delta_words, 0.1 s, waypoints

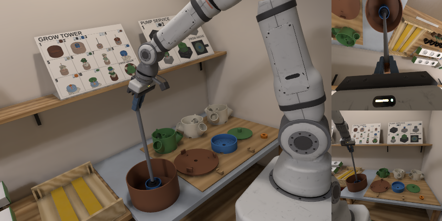R -156 279 817, -43 87 25, -51 -1 -86, 15. Camera 698, -6 36 93, 99 16 0

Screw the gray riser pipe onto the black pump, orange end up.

R down 5 away 1 close 14
